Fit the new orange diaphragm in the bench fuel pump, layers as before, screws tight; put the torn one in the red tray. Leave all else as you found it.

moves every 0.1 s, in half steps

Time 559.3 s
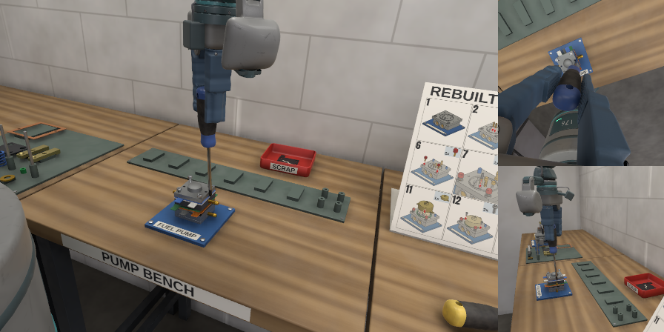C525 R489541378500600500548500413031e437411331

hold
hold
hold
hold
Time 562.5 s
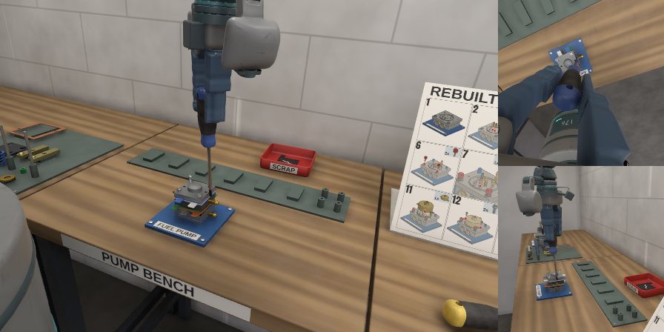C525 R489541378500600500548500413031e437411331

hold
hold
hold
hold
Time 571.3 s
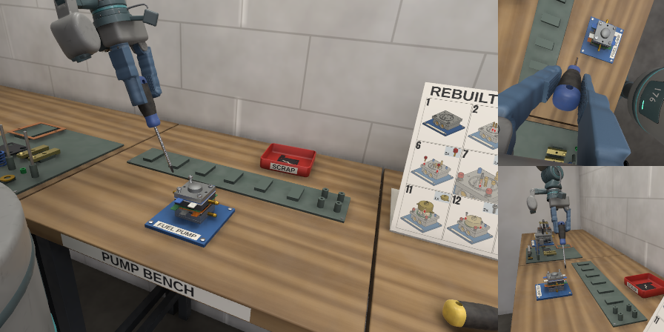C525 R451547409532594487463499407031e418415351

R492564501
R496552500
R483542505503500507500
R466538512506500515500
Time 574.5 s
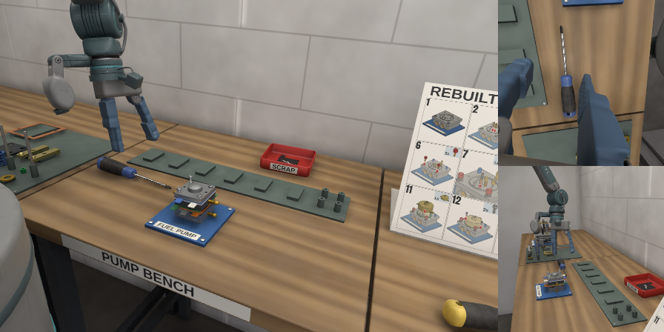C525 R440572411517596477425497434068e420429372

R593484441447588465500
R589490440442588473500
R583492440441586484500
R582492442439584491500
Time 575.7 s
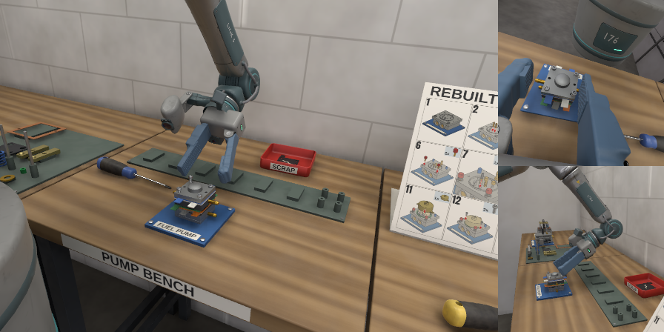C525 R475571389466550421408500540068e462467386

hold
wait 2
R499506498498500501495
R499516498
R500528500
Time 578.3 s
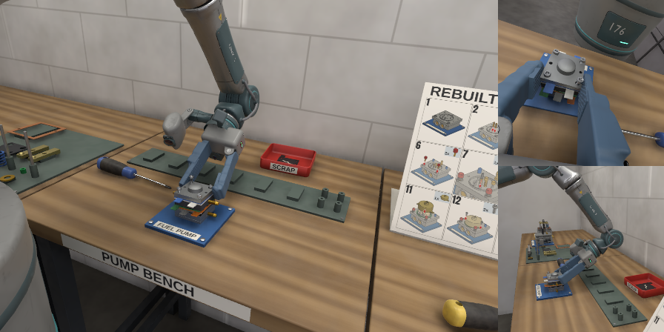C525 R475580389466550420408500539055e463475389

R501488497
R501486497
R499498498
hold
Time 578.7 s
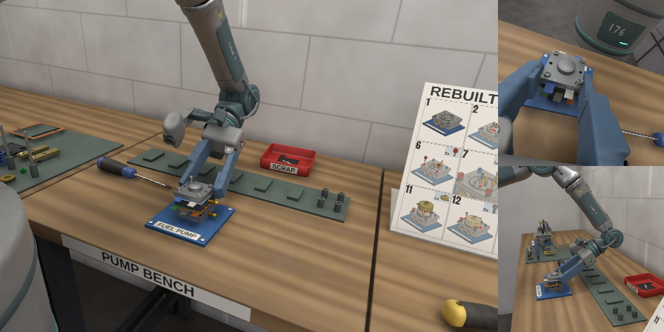C525 R475580389466550420408499539055e463474388

hold
hold
hold
hold
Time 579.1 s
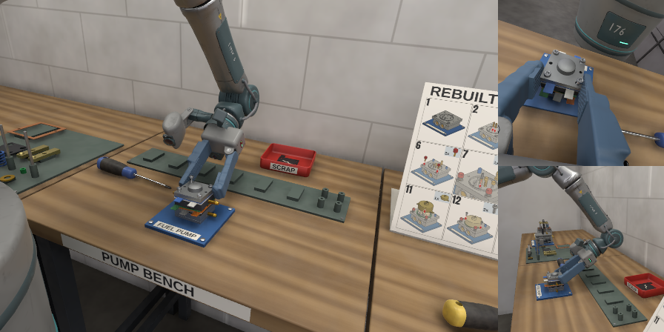C525 R475580389466550420408500539055e463475389

R501498497500500500511
hold
hold
hold
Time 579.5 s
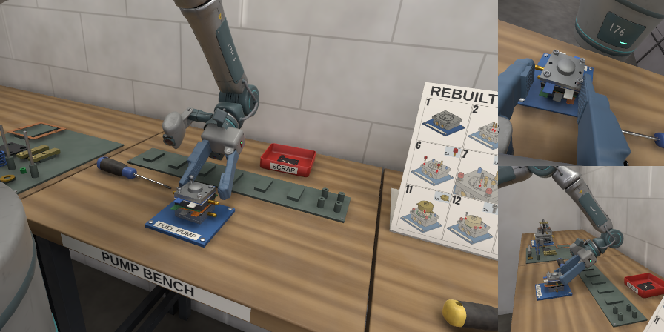C525 R475580389466549420408500539066e463475389

R499498498
R497498499
R497496499
R497492499
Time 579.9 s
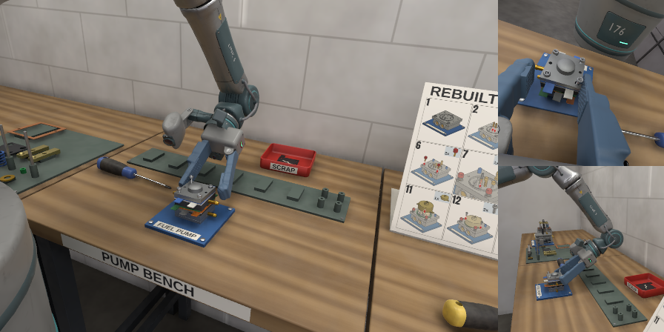C525 R475580389466549420408500539066e463475389

R497482499
R497466499
R494454496509500496506
R492448490525500488500
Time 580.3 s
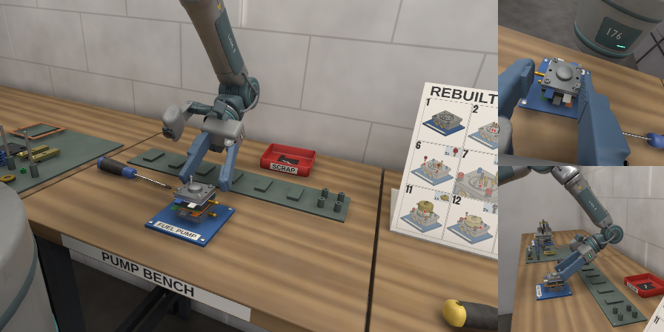C525 R475575389466551421408500539066e462469387

R489456483547502478500
R485474478568502470500
R484492476581502466500
R485502478586500463500
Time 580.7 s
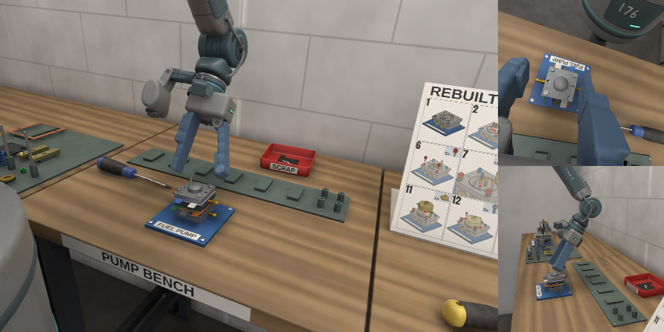C525 R473569385479585451408500539072e453438369

R488508481580500463500
R489512485568500470500
R494512492547502478500
R500508496523502488500
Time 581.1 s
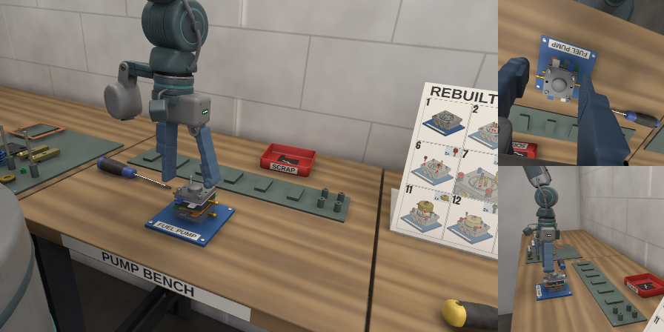C525 R470571382498600496408500539072e445421351

R500504500
R500502500502500499500
hold
hold
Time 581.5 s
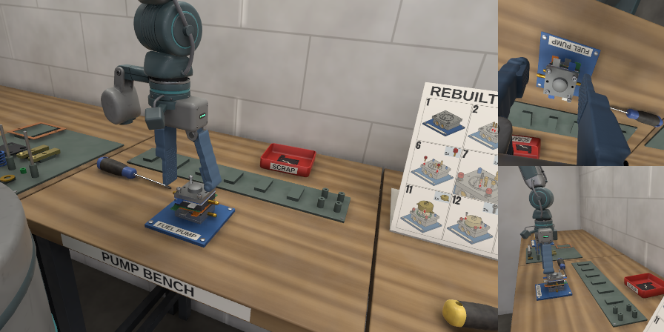C525 R471572382500600500408500540072e445421350

hold
hold
R497498499
R497500499500500500497
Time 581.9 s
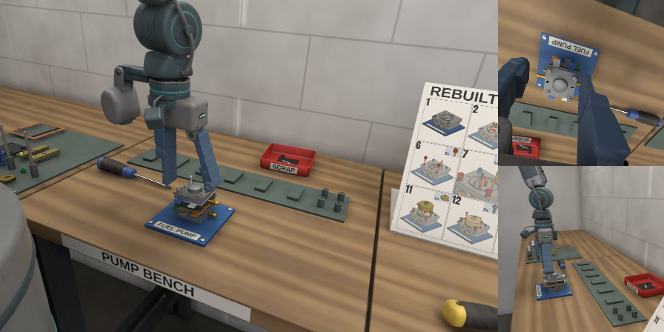C525 R471572382500600499408500540072e445421350

R497508499
R497520499
R497532499
R499540498502500499500
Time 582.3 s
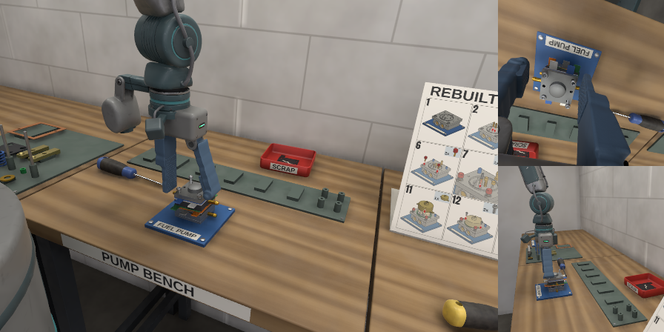C525 R470578382500600499408500540072e447423353

R499538498
R498532496
R499524498
R499520498
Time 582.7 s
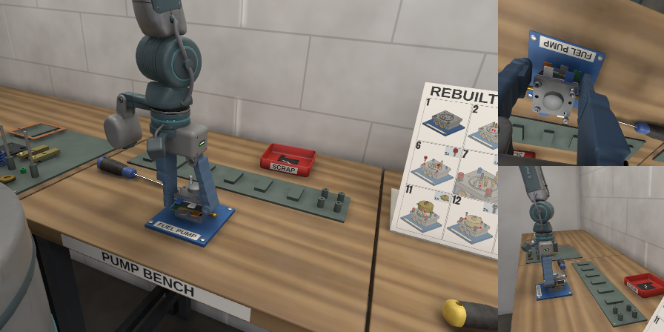C525 R471584382500600500408500540069e451428358

R499514498
R497510499
R497504499
hold
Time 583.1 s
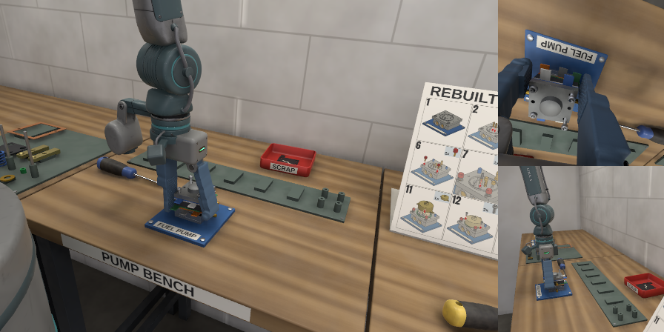C525 R471586382500600500408500540069e453430360

R499498498
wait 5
R501498497
hold
R501498497
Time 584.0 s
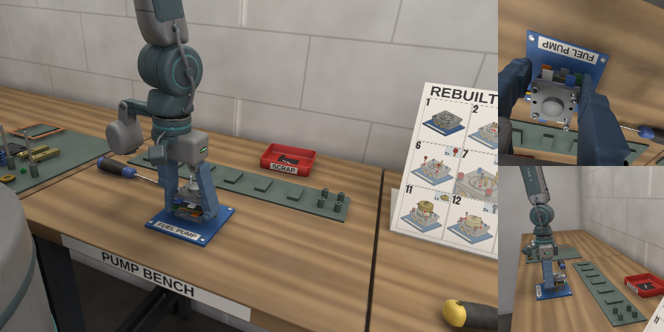C525 R471587382500600500408500540069e453430360

hold
R501498497
hold
R503498497
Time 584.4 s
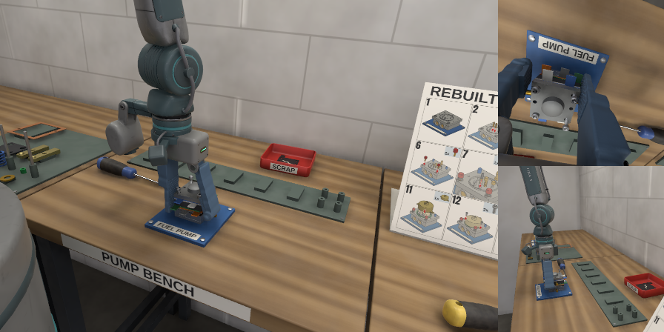C525 R471587382500600500408500539069e453430360

hold
R505498496
hold
hold
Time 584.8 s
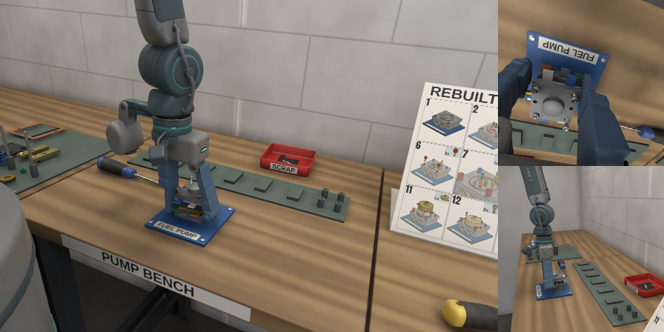C525 R471587382500600500408500540069e454430359

R507498495
hold
hold
hold
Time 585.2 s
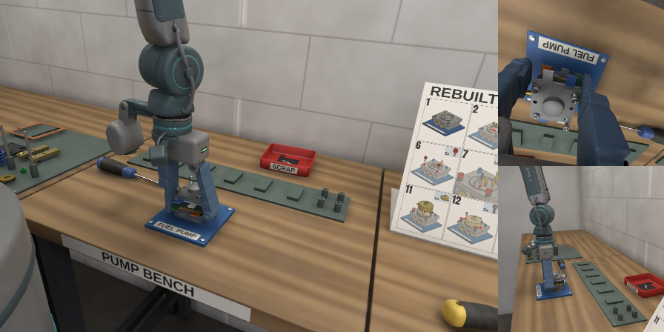C525 R471587382499600500408499540069e454430359

hold
hold
hold
hold
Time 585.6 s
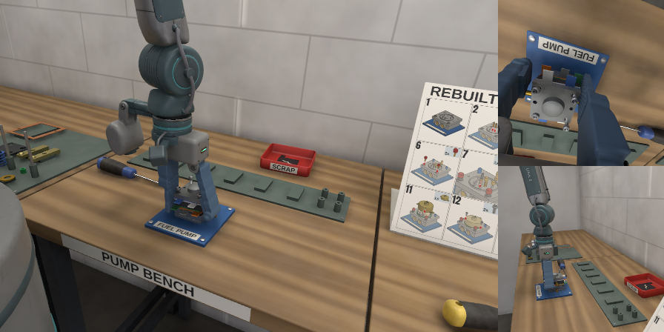C525 R471587382499600500408499540069e454430359

hold
hold
hold
R507496497
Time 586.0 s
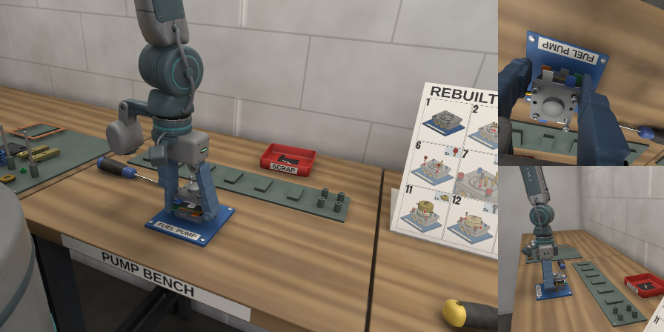C525 R471587381499600500408499540069e454430359

hold
hold
hold
hold
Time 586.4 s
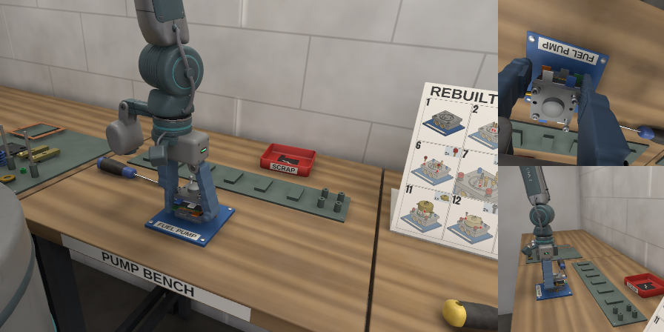C525 R471587381499600500408499540069e454430359

hold
hold
hold
hold
hold
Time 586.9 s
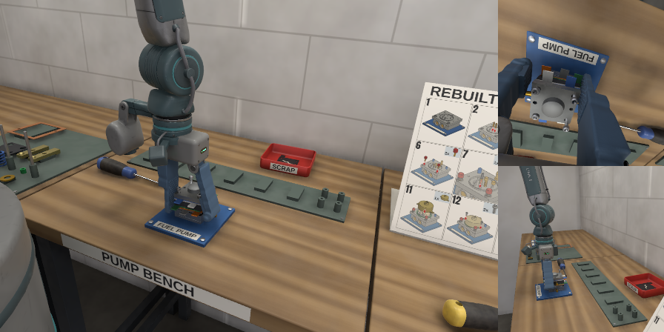C525 R471587381499600500408499540069e454430359

hold
hold
hold
hold
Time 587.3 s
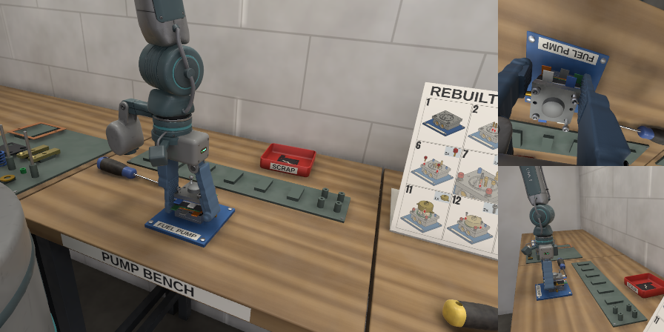C525 R471587381499600500408499540069e454430359

hold
hold
hold
hold
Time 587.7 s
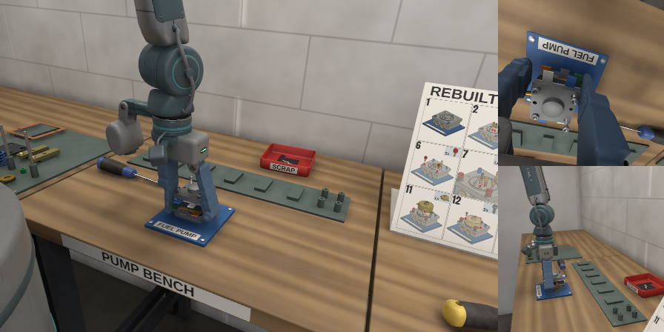C525 R471587381499600500408499540069e454430359

hold
hold
hold
hold
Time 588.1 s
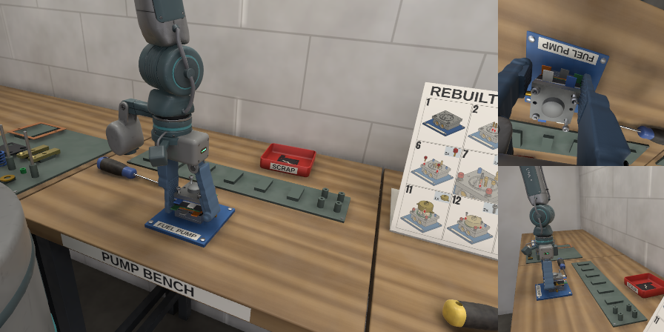C525 R471587381499600500408499540069e454430359

hold
hold
hold
hold
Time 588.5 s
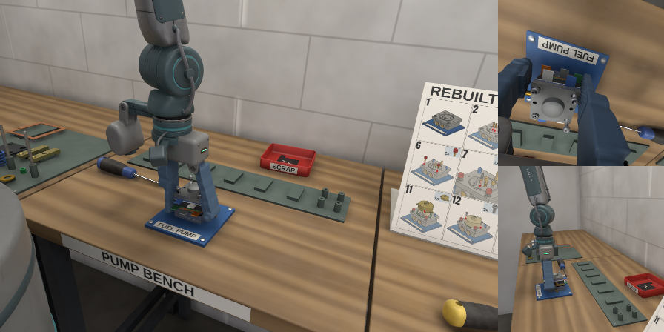C525 R471587382499600500408499540069e454431360

hold
hold
hold
hold
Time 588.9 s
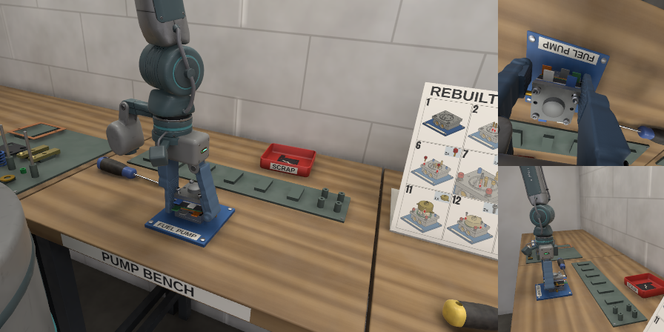C525 R471587381499600500408499540069e454430359

hold
hold
hold
hold
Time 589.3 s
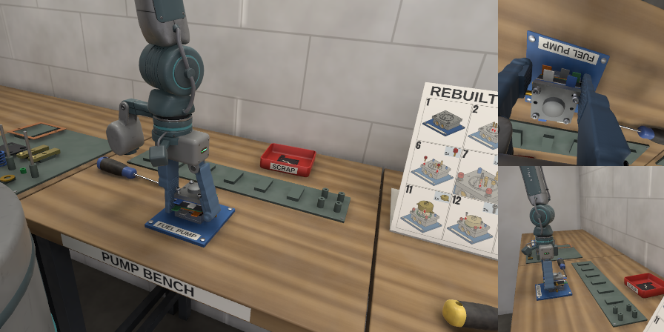C525 R471587381499600500408499540069e454430359

hold
hold
hold
hold
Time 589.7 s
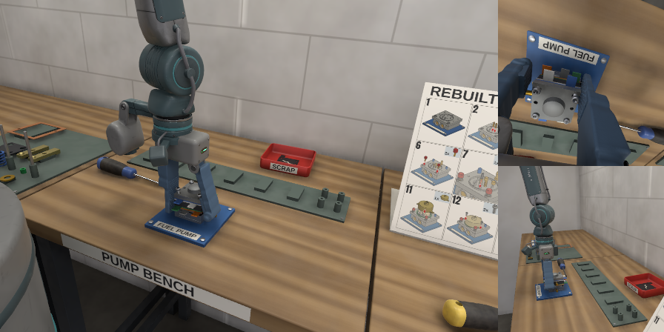C525 R471587381499600500408499540069e454430359

hold
hold
hold
hold
hold
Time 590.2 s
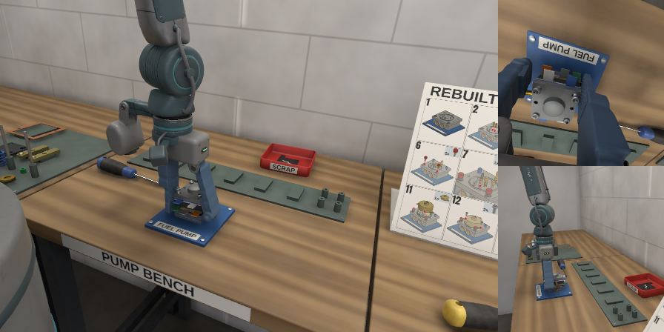C525 R471587381499600500408499540069e454430359

hold
hold
hold
hold
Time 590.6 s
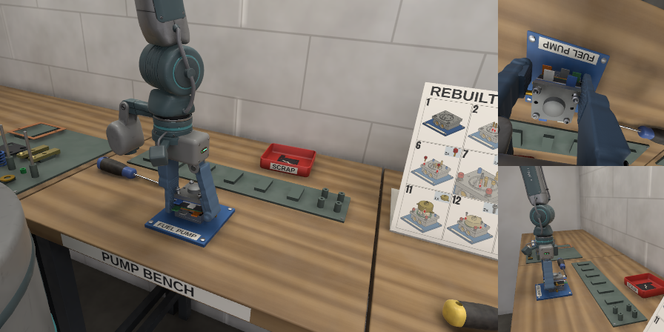C525 R471587381499600500408499540069e454430359

hold
hold
hold
hold
hold
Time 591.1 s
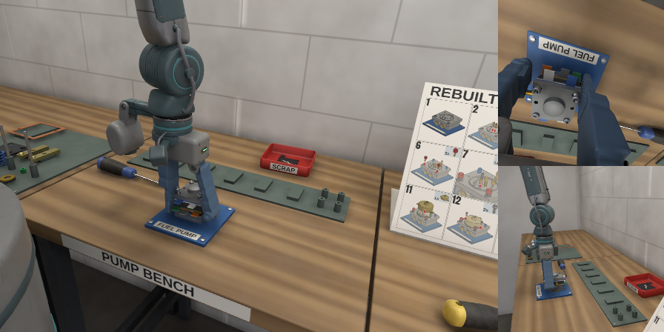C525 R471587381499600500408499540069e454430359

hold
R506496498499500498493
hold
hold
